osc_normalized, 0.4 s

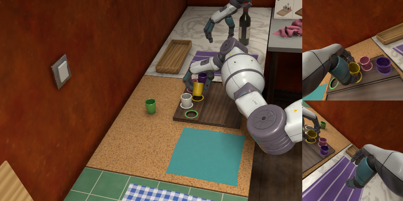R 643 -553 168, 0 1 -100, 99 11 0, 70, tips 21 12 153, 34 103 155, 9 103 154. L 734 -250 81, 16 -12 -98, -99 -2 -15, 38, tips 21 -26 153, 34 -85 155, 9 -85 155. Camera 625 1017 916, 21 -79 -58, -98 -18 -10

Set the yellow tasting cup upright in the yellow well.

[0.000, 0.000, 0.000, 0.000, 0.000, 0.000, -0.18, 0.000, 0.000, 0.000, 0.000, 0.000, 0.000, 0.000, 0.000, 0.000, 0.002, 0.013, 0.003, -0.146, 0.070, -0.139, 0.60, 0.000, 0.000, 0.000, 0.000, 0.000, 0.000, 0.000, 0.000, 0.000]
